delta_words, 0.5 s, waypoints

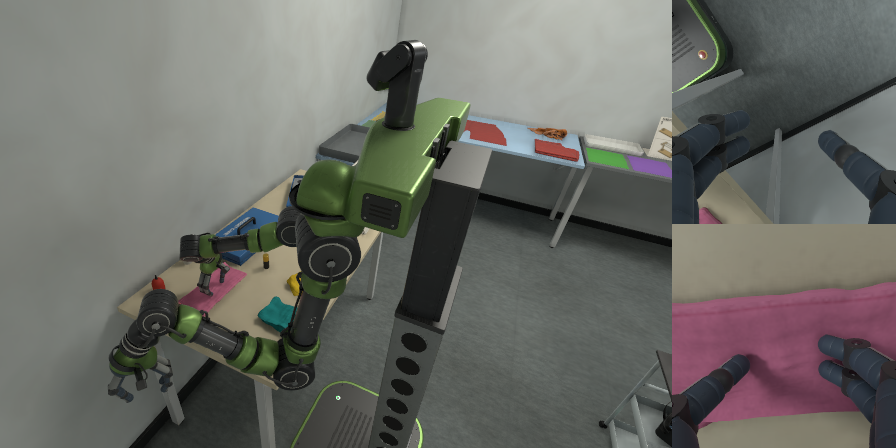R -398 992 1021, 0 100 0, -43 0 -90, 55, tips 0 -37 145, 12 35 146, -12 36 147. L -395 823 498, 0 100 0, -87 0 -49, 55, tips 0 37 146, 12 -36 147, -12 -35 147. Base. Camera 1014, 3 56 83, 100 -6 0

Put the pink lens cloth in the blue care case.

R down 7 open 1t500500500i500501500m500500500 L open 1t500501500i500500500m500500500 B500500500
